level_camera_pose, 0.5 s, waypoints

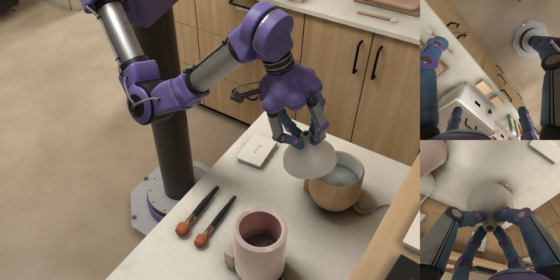R 170 698 723, 34 93 -13, 74 -18 65, 26, tips 0 -24 179, 23 0 178, 0 22 178, -22 0 178. L 336 597 1553, 0 100 -1, -45 -1 -89, 195, tips 0 110 179, 110 0 179, 0 -110 179, -110 0 179. Camera 916, -4 69 72, 100 6 0
R542675431534593487574482565026t500500500i500500500m500500500r500500500 L584649638500600499455499411195t500500500i500500500m500500500r500500500

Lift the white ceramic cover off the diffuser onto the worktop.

R525692431525596493575485565012t500514493i481500489m500482490r518499489 L584649638500600500455500411195
